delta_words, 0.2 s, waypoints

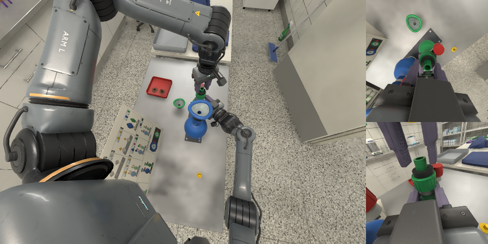R 91 584 381, -60 14 79, 79 0 61, 38. L 88 506 383, 0 100 0, 91 0 42, 40. Base. Head 49 67. Camera 1507, 0 92 39, 100 0 0

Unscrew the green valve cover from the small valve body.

R right 0 tipaway 0 close 38 L right 1 down 3 close 40 B500500500 E499500
